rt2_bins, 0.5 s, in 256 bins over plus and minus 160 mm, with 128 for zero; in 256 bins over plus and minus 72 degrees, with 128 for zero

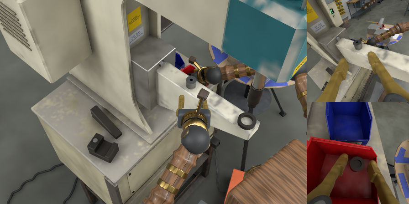R 678 -188 44, 71 -7 -71, -10 -99 0, 46. L 362 106 442, 68 -57 -46, -64 -77 0, 46. Camera -105 572 1355, 48 -33 -81, -61 -79 -3

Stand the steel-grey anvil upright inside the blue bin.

0 91 130 194 128 134 136 137 128 128 128 128 128 128 137
